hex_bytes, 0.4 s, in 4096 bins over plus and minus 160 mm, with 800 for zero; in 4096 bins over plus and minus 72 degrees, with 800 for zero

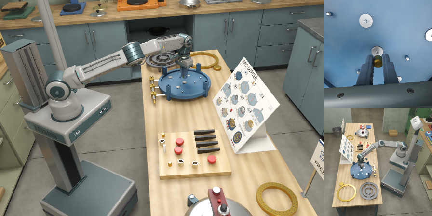R 92 832 1411, 0 100 0, -60 0 80, 14. Base. Camera 922, -3 60 80, 100 5 0

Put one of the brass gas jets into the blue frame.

7F77F985D800800800FFD800800800
